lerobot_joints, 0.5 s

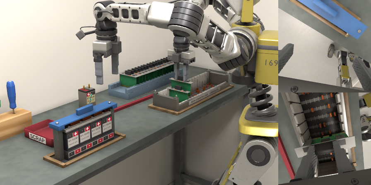R joints 123 39 -126 131 -78 66 10, 317 -151 118, 0 -4 -100, -95 32 -1, 31. L joints -26 124 30 94 120 -88 20, 419 381 265, 0 0 -100, 0 -100 0, 110. Torso joints 423. Base. Camera -183 1695 687, 33 -89 -32, -94 -35 -1
{"right_j1.pos": 123.3, "right_j2.pos": 39.2, "right_j3.pos": -126.0, "right_j4.pos": 131.0, "right_j5.pos": -78.4, "right_j6.pos": 66.0, "right_j7.pos": 9.7, "right_grip.pos": 28, "left_j1.pos": -26.0, "left_j2.pos": 123.9, "left_j3.pos": 30.1, "left_j4.pos": 94.3, "left_j5.pos": 120.0, "left_j6.pos": -87.6, "left_j7.pos": 20.0, "left_grip.pos": 100, "t1.pos": 422.8, "forward.pos": 0.0, "left.pos": 0.0, "turn_left.pos": 0.0}

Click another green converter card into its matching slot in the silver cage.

{"right_j1.pos": 116.0, "right_j2.pos": 38.3, "right_j3.pos": -126.8, "right_j4.pos": 130.7, "right_j5.pos": -86.9, "right_j6.pos": 64.4, "right_j7.pos": 13.8, "right_grip.pos": 0, "left_j1.pos": -25.9, "left_j2.pos": 124.0, "left_j3.pos": 30.2, "left_j4.pos": 94.2, "left_j5.pos": 120.1, "left_j6.pos": -87.7, "left_j7.pos": 20.0, "left_grip.pos": 100, "t1.pos": 421.7, "forward.pos": 0.0, "left.pos": 0.0, "turn_left.pos": 0.0}
